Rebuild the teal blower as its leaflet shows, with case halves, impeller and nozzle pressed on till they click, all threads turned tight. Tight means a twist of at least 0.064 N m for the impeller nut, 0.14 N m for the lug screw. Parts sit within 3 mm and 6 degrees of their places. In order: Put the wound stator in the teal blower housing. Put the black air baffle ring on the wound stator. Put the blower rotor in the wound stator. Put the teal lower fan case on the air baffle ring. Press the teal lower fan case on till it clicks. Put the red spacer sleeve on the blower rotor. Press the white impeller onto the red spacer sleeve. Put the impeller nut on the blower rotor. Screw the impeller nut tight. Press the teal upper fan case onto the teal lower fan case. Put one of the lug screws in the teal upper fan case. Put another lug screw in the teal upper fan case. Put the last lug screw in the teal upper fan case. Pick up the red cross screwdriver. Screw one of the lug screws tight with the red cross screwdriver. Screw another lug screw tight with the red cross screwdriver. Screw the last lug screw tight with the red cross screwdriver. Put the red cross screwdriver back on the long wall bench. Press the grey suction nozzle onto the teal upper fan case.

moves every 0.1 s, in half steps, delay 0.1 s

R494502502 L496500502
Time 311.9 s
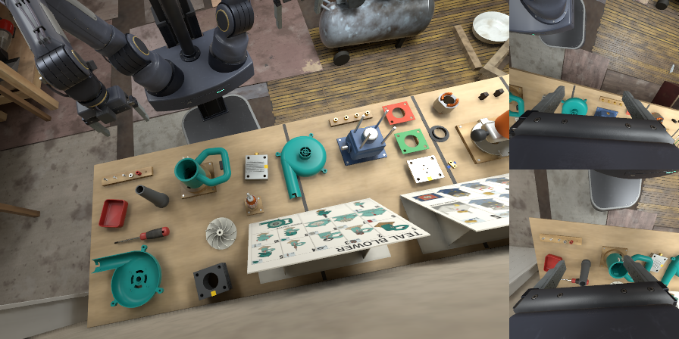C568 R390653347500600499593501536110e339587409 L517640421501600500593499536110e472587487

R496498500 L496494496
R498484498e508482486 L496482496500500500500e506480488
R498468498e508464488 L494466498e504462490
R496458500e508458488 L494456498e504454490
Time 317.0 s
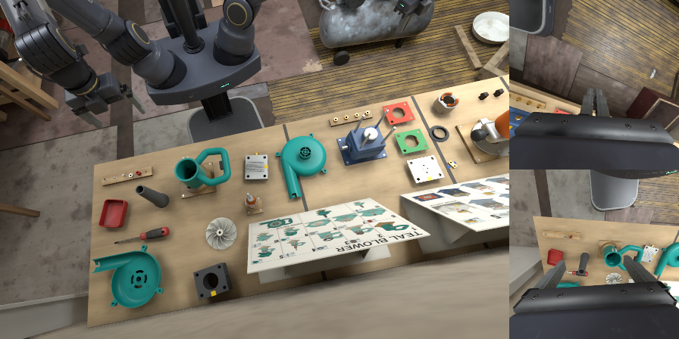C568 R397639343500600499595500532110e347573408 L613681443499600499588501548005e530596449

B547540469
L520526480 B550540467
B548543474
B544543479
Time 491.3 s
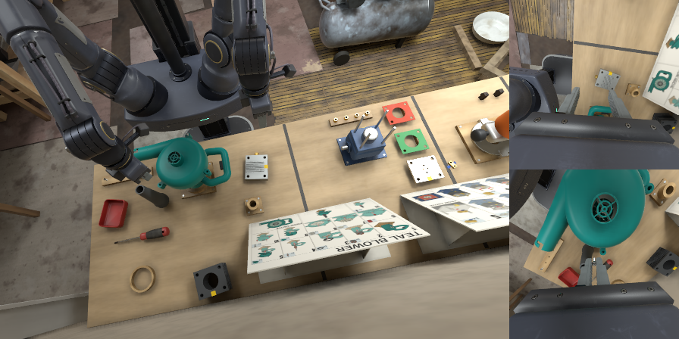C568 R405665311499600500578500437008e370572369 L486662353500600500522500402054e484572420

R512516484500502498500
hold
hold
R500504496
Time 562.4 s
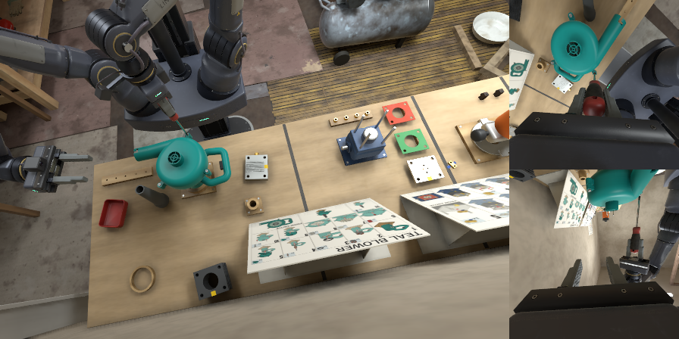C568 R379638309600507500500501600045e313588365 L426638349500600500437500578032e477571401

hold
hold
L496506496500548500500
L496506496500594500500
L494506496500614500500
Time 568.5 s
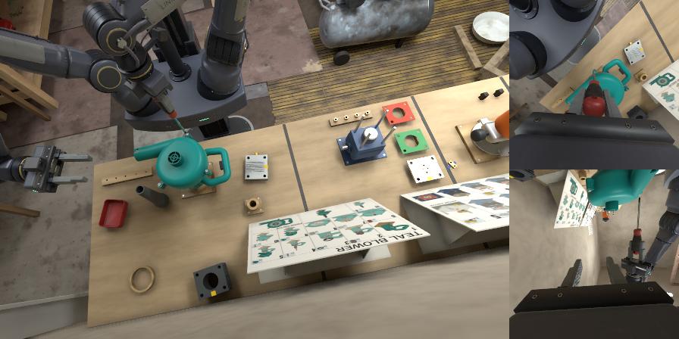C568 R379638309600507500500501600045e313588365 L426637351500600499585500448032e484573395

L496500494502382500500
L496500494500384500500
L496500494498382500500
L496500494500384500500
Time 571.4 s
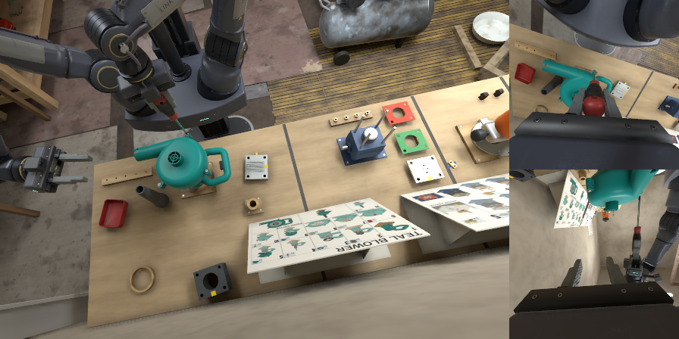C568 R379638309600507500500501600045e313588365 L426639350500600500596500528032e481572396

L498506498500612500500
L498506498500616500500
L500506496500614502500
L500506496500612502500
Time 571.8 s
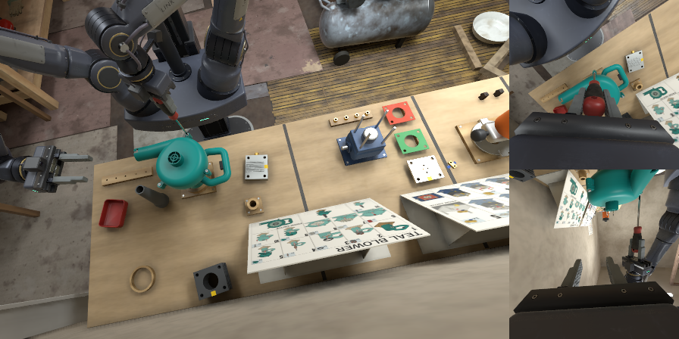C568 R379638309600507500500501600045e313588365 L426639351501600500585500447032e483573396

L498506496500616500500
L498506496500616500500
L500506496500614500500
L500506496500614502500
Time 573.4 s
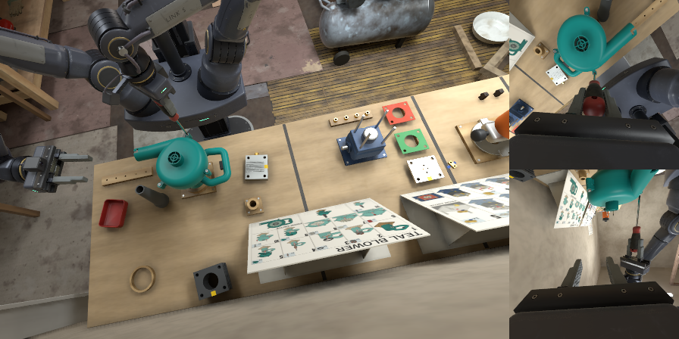C568 R379638309600507500500501600045e313588365 L426639349500600500423500563032e490578386

L496506494500554500500e542526480
L496504494500534500500e536522492
L498504494
hold
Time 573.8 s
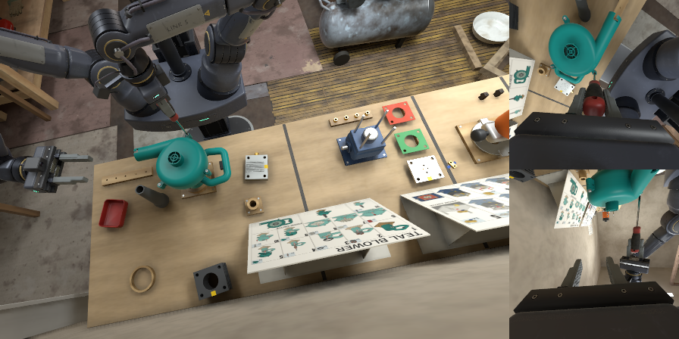C568 R380638309600507500500501600045e313588365 L426639349500600500445500584032e495584377

hold
L498494494500498500506
L498486494500490500500e514492532
L498488496500450500500e510484542
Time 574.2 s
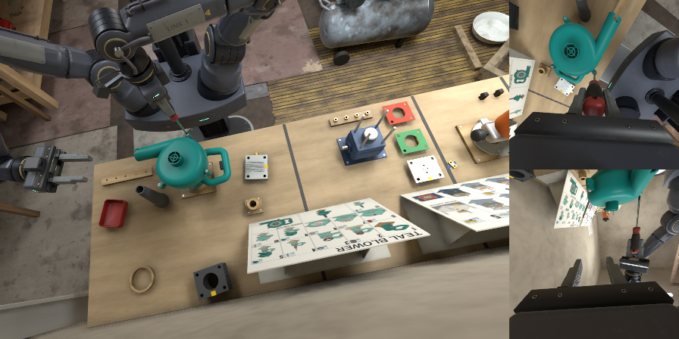C568 R379638309600507500500501600045e313588365 L426638349500600500444500583032e495584377

L498496496500406500500
L498500496500388500500
L498500498500384502500
L498500498500384502500
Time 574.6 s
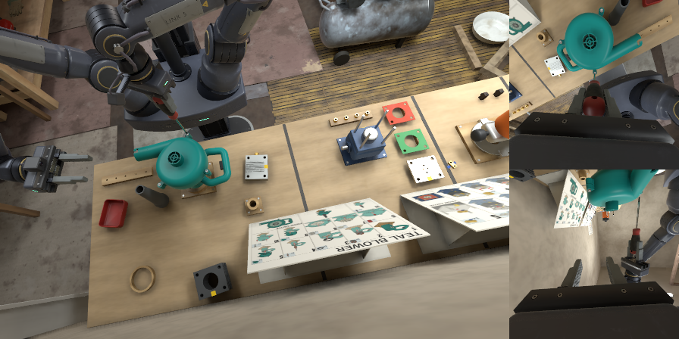C568 R379638309600507500500501600045e313588365 L427637350500600500404500529032e493581381

L498500496500386500500
L498500496500386500500
L498500498500384500500
L498500500500382500500
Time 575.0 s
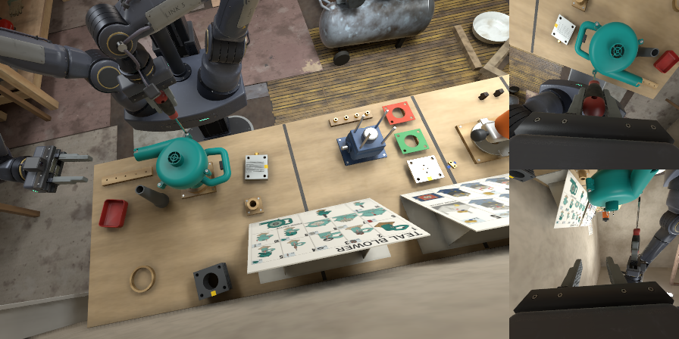C568 R379638309600507500500501600045e313588365 L427637350500600500417500445032e490577388

L496500498500384500500
L496500498500382500500
L494500498500384500500
L494500498500386500500
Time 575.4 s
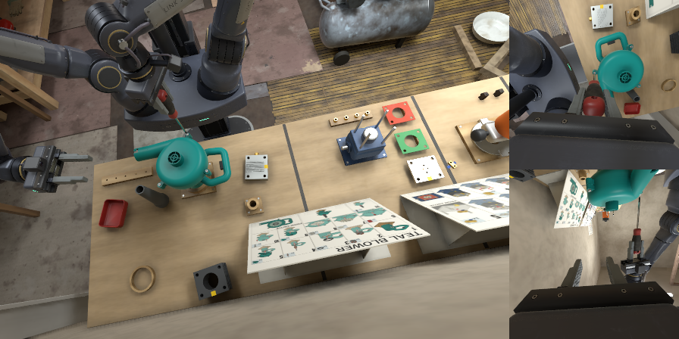C568 R379638309600507500500501600045e313588365 L427637351500600500489500401032e487575392

L494500496500384500500
L496502496500384502500
L496502496500382502500
L494502496502384500500
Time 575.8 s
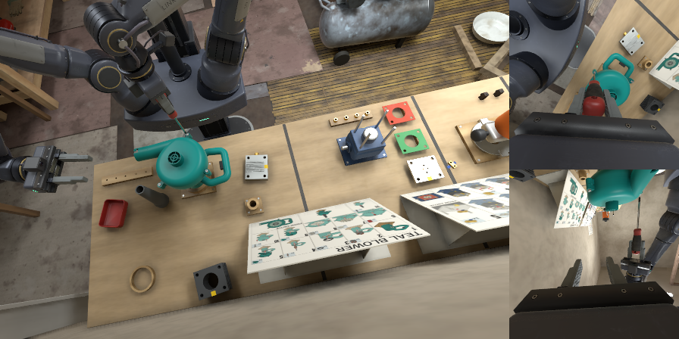C568 R379638309600507500500501600045e313588365 L426637351500600499570500429032e485574395

L494500494502386500500
L496500494500386500500
L496500494500384500500
L496502494500382500500
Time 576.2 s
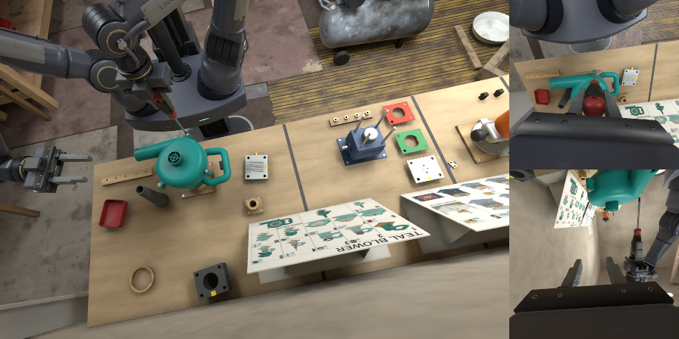C568 R379638309600507500500501600045e313588365 L426637350500600500600500508032e483573395

L496502492500384500500
L498500494500384500500
L498500494500384500500
L500500494500384500500
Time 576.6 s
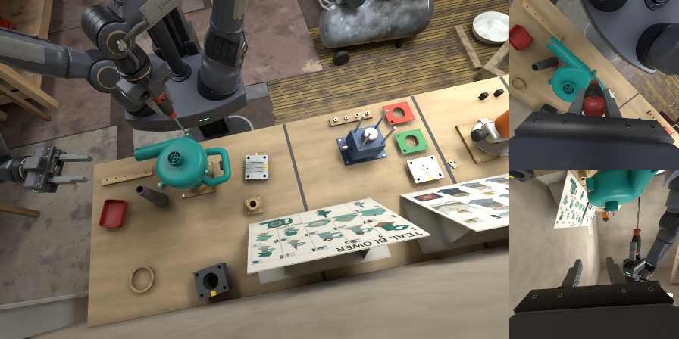C568 R379638309600507500500501600045e313588365 L425637350500600500558500582032e481572396

L500502494500382500500
L500502494500382500500
L500502496500388500500
L498500496500414500500
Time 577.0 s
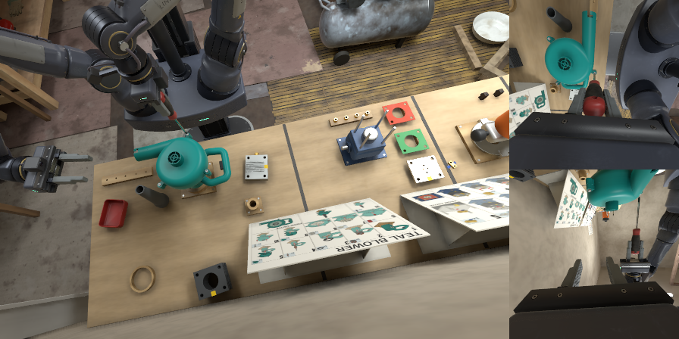C568 R379638309600507500500501600045e313588365 L426637349500600500475500597032e480572398

L498502496500448500500
L498510496500476500500
L498518496
L498514496
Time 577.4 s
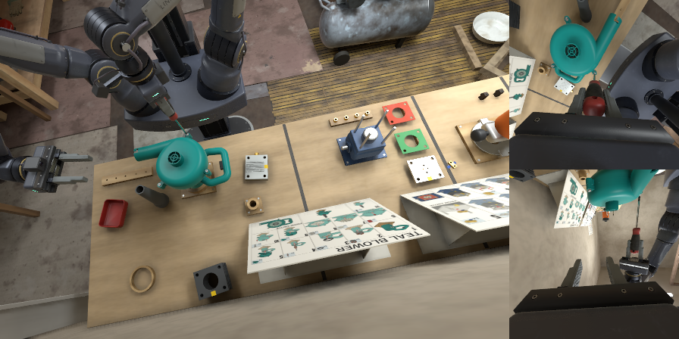C568 R379638309600507500500501600045e313588365 L426638349500600500443500582032e480571398

hold
hold
L496506496500548500500
L494506496500594500500
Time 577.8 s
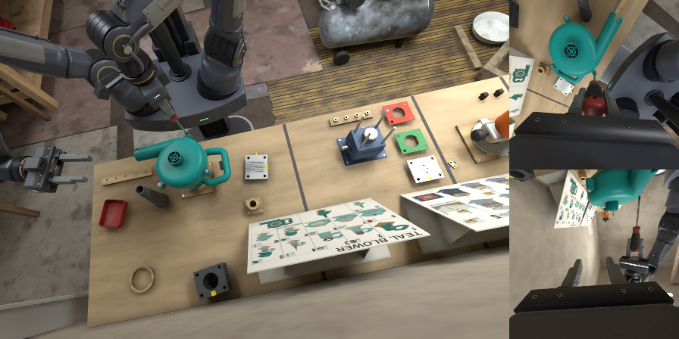C568 R379638309600507500500501600045e313588365 L426639349500600500446500584032e480571398

L494506498498614500500
L496506498498614500500e524504528
L496506498500614500500
L496506496500612500500
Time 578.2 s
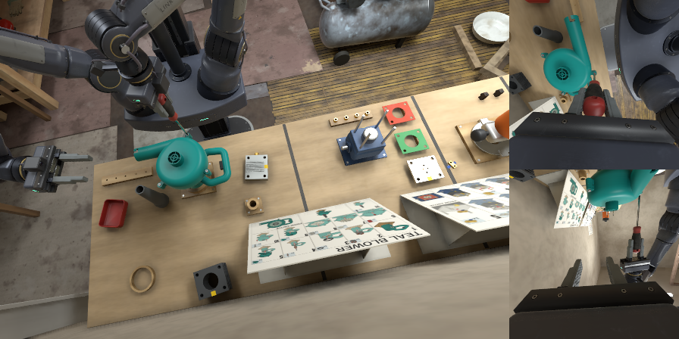C568 R379638309600507500500501600045e313588365 L425639350500600500525500597032e481572396

L496506498498614500500
L496506498498614500500
L498506498500614500500
L498506498500616500500
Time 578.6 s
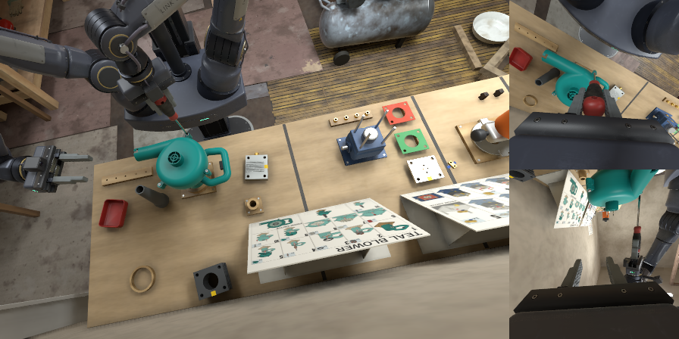C568 R379638309600507500500501600045e313588365 L425639350501600500589500546032e482573395

L498506498500616502500
L498506498500612500500
L498506498500616500500
L500506498500616500500
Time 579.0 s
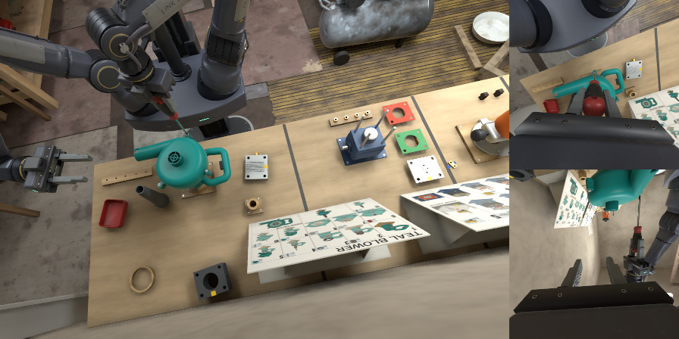C568 R379638309600507500500501600045e313588365 L426639351501600500593499464032e484573394

L500506496500612500500
L500506496500614500500
L500506496500616500500
L500506494500614500500
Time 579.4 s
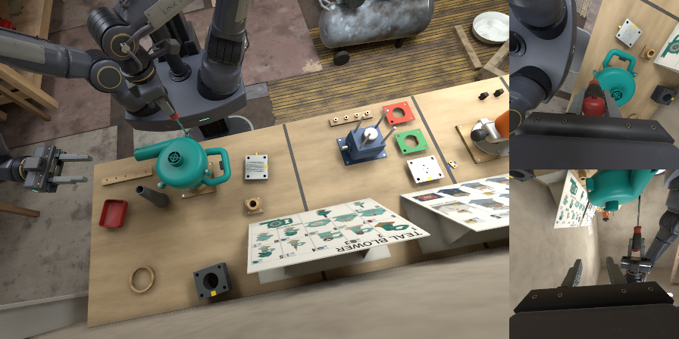C568 R379638309600507500500501600045e313588365 L426639351500600500535500406032e485574394

L500506494500612500500e518500530
L500506494500612500500
L498506494500616500500
L498506492500614500500
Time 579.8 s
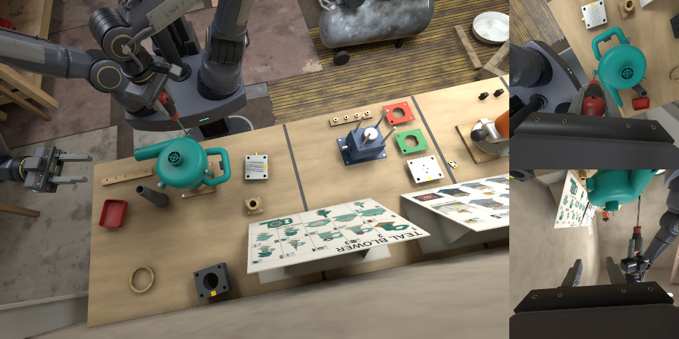C568 R379638309600507500500501600045e313588365 L427639350500600500454500411032e488575391

L498506492500614500500
L496504492500614500500
L496504492498614500500
L496504492500612502500
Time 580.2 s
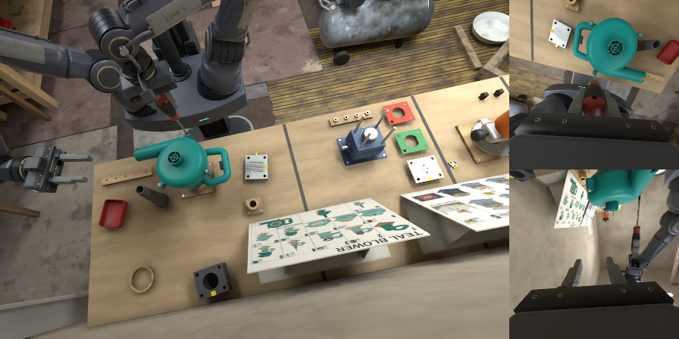C568 R379638309600507500500501600045e313588365 L427639350500600500403500475032e490577387

L496504494500616500500e526508514
L494504494500614500500
L494504494500614500500
L496506494500606500500e536528482
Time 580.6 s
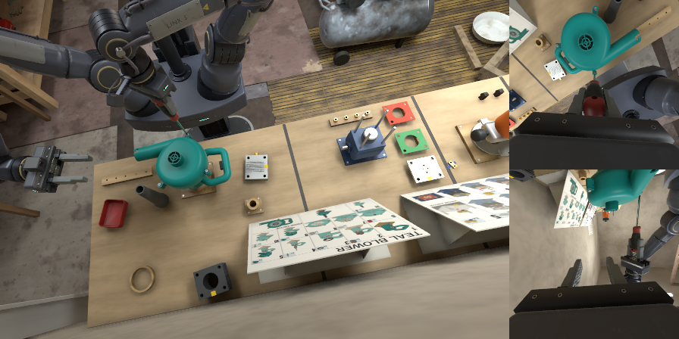C568 R379638309600507500500501600045e313588365 L426639349501600500417500556032e493582381

L496504494500568502500
L498504492500524502500
hold
Le516492528
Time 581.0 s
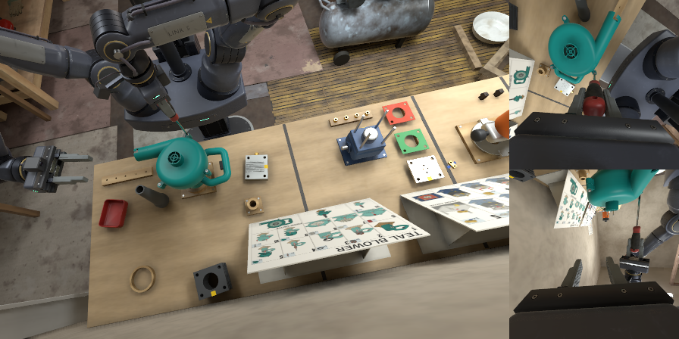C568 R380638309600507500500501600045e313588365 L426639349500600500445500584032e496587373

hold
hold
L496494496
L498486496498490500500
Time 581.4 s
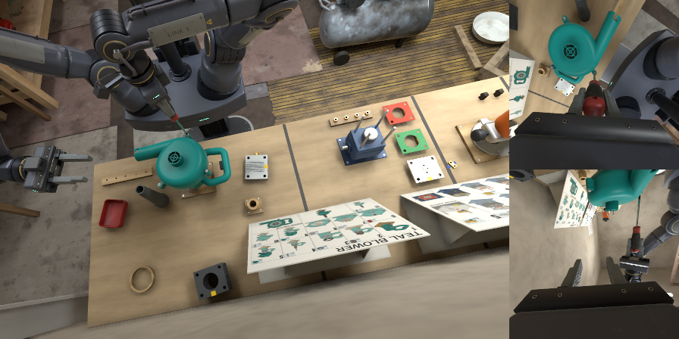C568 R379638309600507500500501600045e313588365 L426639349500600500446500584032e497588372

L498488496500448500500
L498496496500406502500
L498500496500388502500
L498500496500384500500
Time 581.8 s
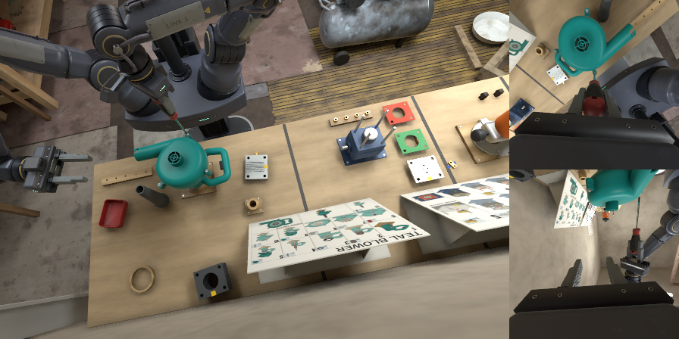C568 R379638309600507500500501600045e313588365 L426637349500600499413500550032e495584378

L498500496500382500500
L498500496500382502500
L498500498500384502500
L498500498500384500500
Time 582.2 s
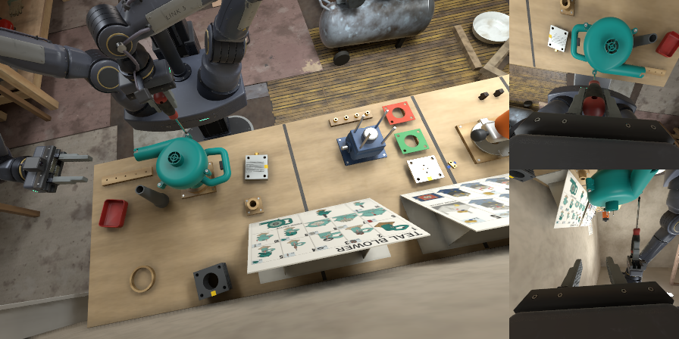C568 R379638309600507500500501600045e313588365 L427637350500600500407500465032e491578386

L498500498500384500500
L496500498500384500500
L496500498502384500500
L496500498502382500500
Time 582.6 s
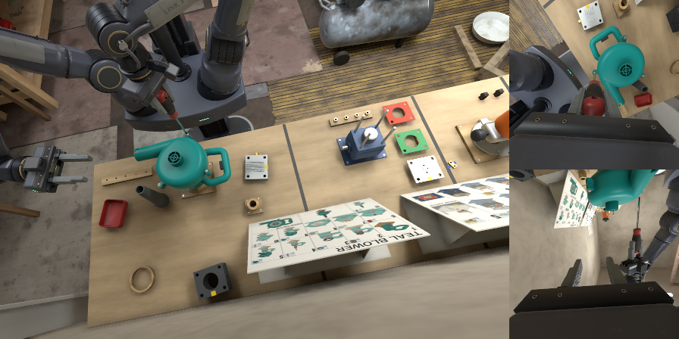C568 R379638309600507500500501600045e313588365 L427637350500600499468500405032e488575391

L494500498500384500500
L494500498500382500500
L496502496500384500500
L496502494500382500500
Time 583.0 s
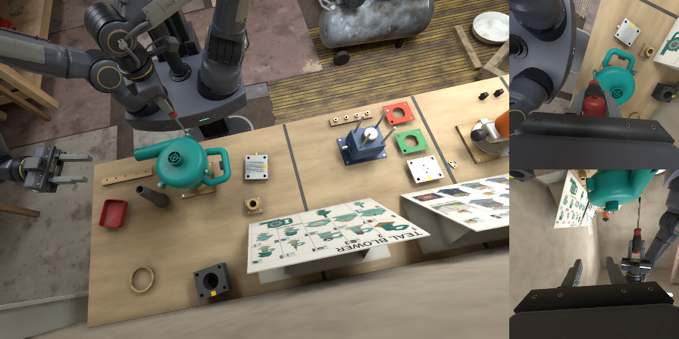C568 R379638309600507500500501600045e313588365 L426637351500600500552500415032e485574394

L494500494500384500500
L494500496500386500500
L496502494500384500500
L496502494500384502500
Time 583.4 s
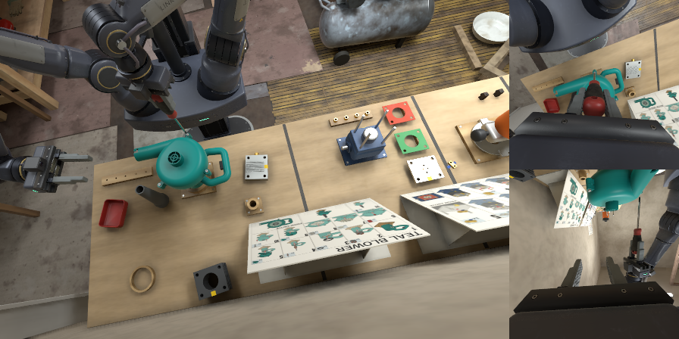C568 R379638309600507500500501600045e313588365 L426637350500600500599500485032e483573395

L496500494500382502500
L498500494500382500500
L498500494500382500500
L498502494500384500500
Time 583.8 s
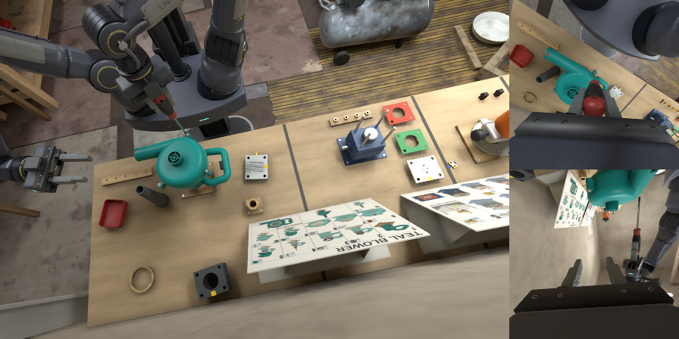C568 R379638309600507500500501600045e313588365 L425637350500600500574500568032e482572396

L498502494500386500500
L498500494500386500500
L500500494500382500500
L500502496500386500500
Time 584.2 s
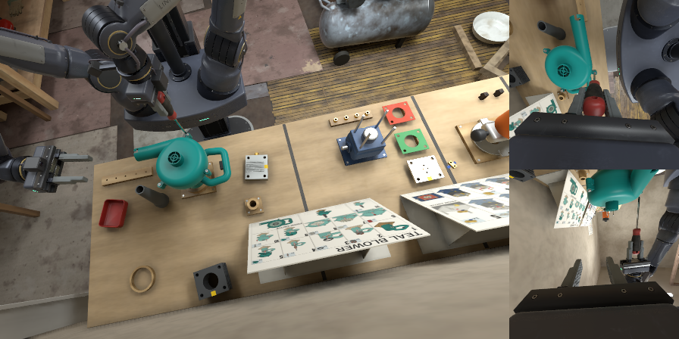C568 R379638309600507500500501600045e313588365 L426637349500600500496500600032e481572397

L500502496500416500500
L498502496500448500500
L498510496500476500500
L498518496
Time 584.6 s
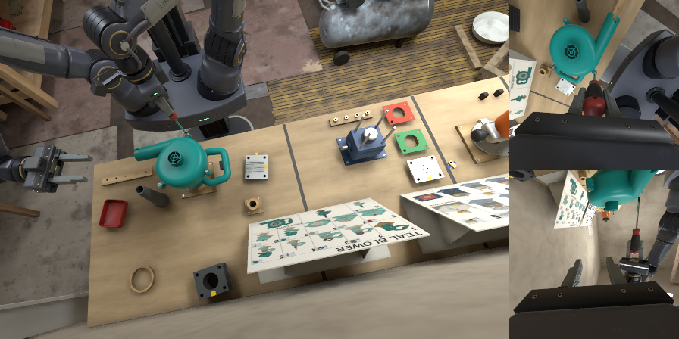C568 R379638309600507500500501600045e313588365 L426637349500600500444500583032e480571398

L498514496
hold
hold
L496506496500536500500e522502530
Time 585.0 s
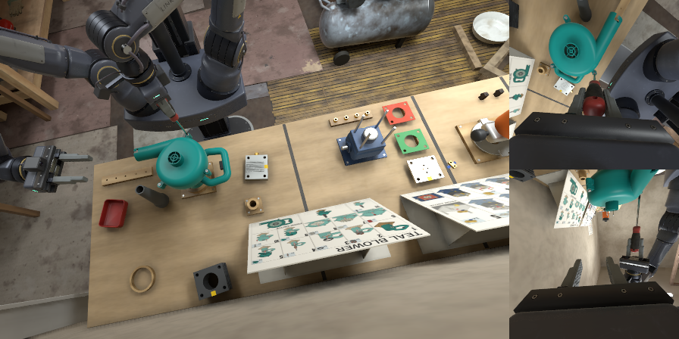C568 R379638309600507500500501600045e313588365 L426639349500600500444500583032e480571398

L496506496500570500500
L496506496500582500500
L496506496500576500500
L496506496500550500500
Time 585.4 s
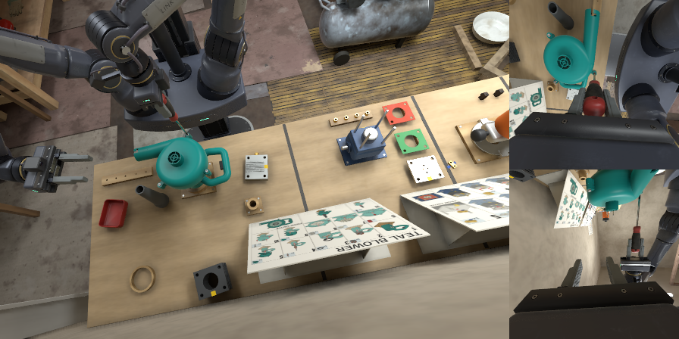C568 R379638309600507500500501600045e313588365 L426639349500600500486500599032e481572396

hold
L498506496498510500506
hold
hold
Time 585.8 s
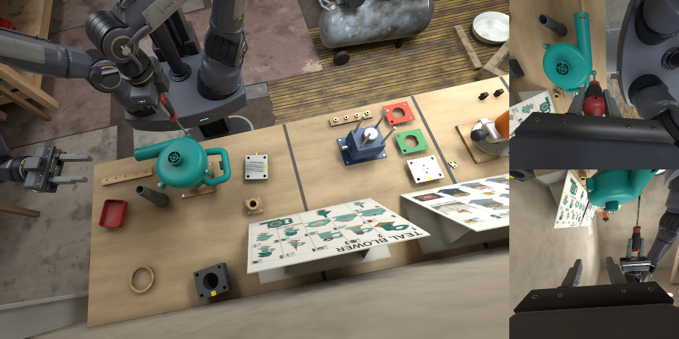C568 R379638309600507500500501600045e313588365 L426639349500600500498500600032e481572396

hold
hold
L498504496498494498490
L498500496500484498500
L500484496500486500500
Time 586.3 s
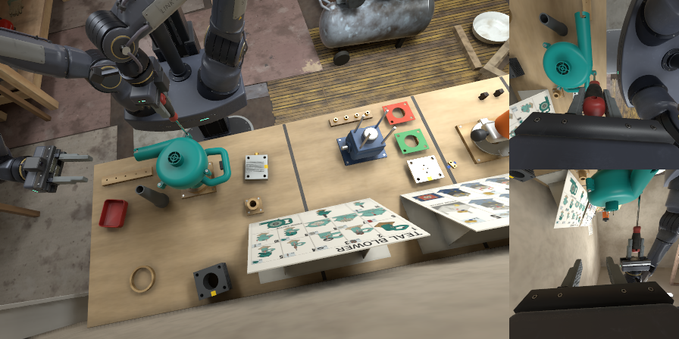C568 R379638309600507500500501600045e313588365 L426639349500600500495500600032e481572396

L500464494
L508448480500498500500
L518444460500498500500
L532460434500496500500
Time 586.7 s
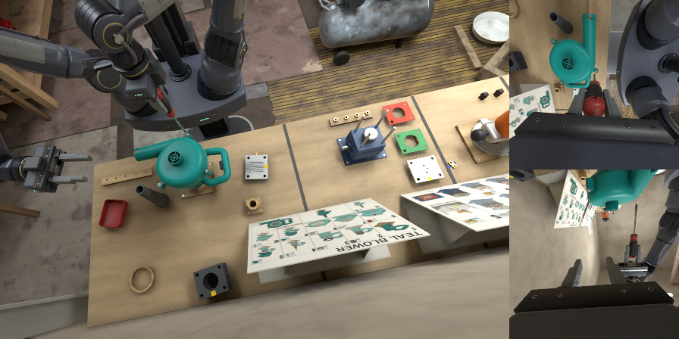C568 R379638309600507500500501600045e313588365 L427630347500600500490500599032e481572397

L544482416500496498500
L552496404500496498500
L550502406500496500500
L542512420500496500500
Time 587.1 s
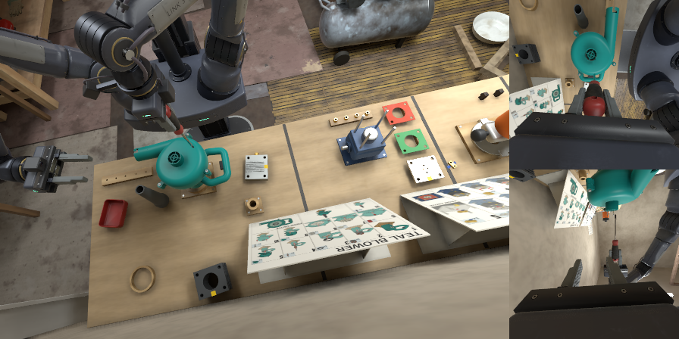C568 R379638309600507500500501600045e313588365 L438626329500600500487500599032e480574389

L536524432
L520532458498498500500
L508532480
L500522492
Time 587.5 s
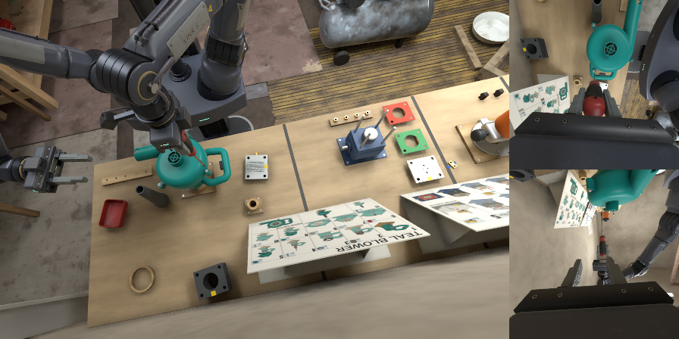C568 R379638309600507500500501600045e313588365 L444632318500600500484500599032e480576381

hold
hold
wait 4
L494508496502504500500
L490516496502508500500
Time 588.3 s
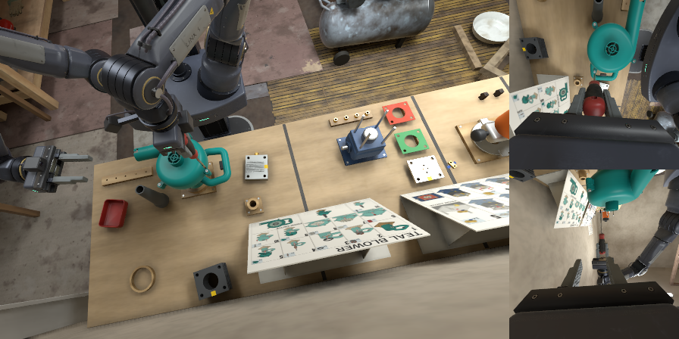C568 R379638309600507500500501600045e313588365 L444633317500600500484500599032e480576381

L492520496
L496518496500502500500
L498516494
L500516496
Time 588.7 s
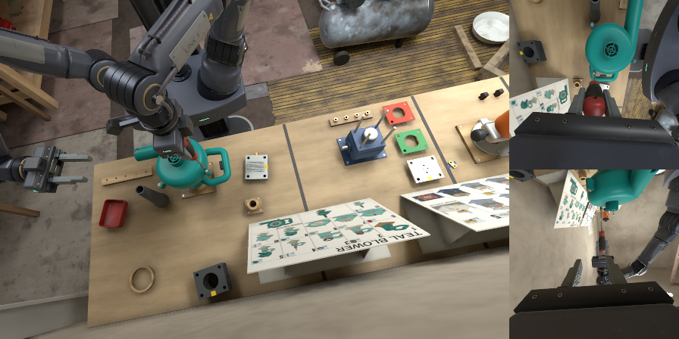C568 R379638309600507500500501600045e313588365 L443637317500600500488500599032e480577380

hold
hold
hold
L496504496502548500500e522496528
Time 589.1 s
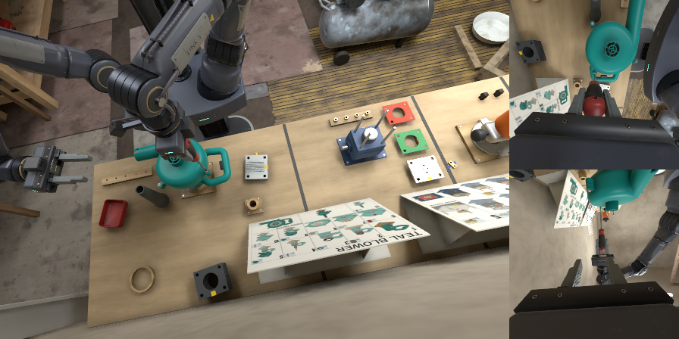C568 R379638309600507500500501600045e313588365 L444638317500600500488500599032e480577380

L496504498500594500500
L498504500500612500500
L498504500500612500500
L498504498502614500500
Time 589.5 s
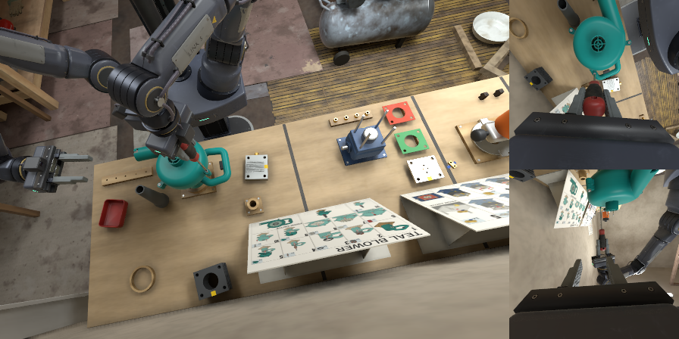C568 R379638309600507500500501600045e313588365 L443638318500600500542500591032e483578379

L500504498502614500500
L500504498500612500500e528500528
L500504500500610500500
L502504498500612500500
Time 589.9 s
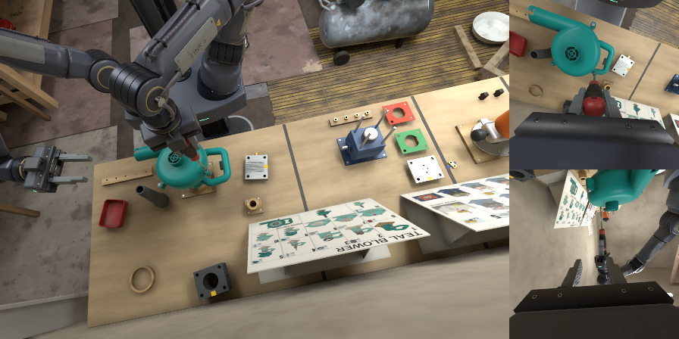C568 R379638309600507500500501600045e313588365 L444638318500600500596500529032e486580378

L502504496502614500500
L502504496502614498500
L502504496500612498500e528502522
L502504496500612500500
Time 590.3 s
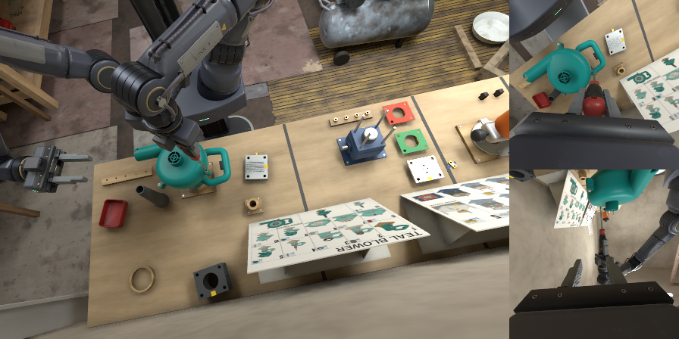C568 R379638309600507500500501600045e313588365 L444638319500600500585500447032e489582376

L502504494502614500500
L500504492502610498500
L500504492500614498500
L500504492500612500500e530508514
